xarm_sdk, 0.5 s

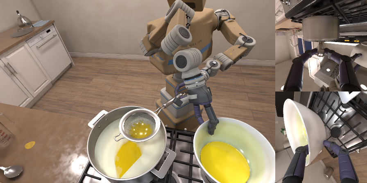R 595 -400 1176, 64 -9 -76, -76 11 -64, 0, tips 0 -5 145, 0 12 144. L 366 -326 1096, 16 -98 -14, 99 16 -1, 14, tips 0 15 145, 0 -16 145. Camera 751 -677 1631, -68 26 -69, 47 87 -13
right.set_servo_cartesian([594.7, -400.5, 1175.7, -139.9, 0.1, -98.3])
right.set_gripper_position(2)
right.move_thumb(0.0, -5.1, 144.9)
right.move_index(0.0, 11.7, 143.8)
left.set_servo_cartesian([366.1, -325.7, 1096.1, -177.2, 82.0, 102.0])
left.set_gripper_position(94)
left.move_thumb(0.0, 14.6, 145.0)
left.move_index(0.0, -16.0, 145.4)

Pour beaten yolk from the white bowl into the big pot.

right.set_servo_cartesian([595.5, -400.7, 1195.2, -138.8, 0.2, -98.2])
right.set_gripper_position(0)
right.move_thumb(0.0, 22.3, 126.4)
right.move_index(0.0, -24.1, 120.3)
left.set_servo_cartesian([366.2, -325.6, 1096.0, -177.5, 81.9, 101.8])
left.set_gripper_position(1)
left.move_thumb(0.0, -14.7, 127.8)
left.move_index(0.0, 25.7, 118.9)
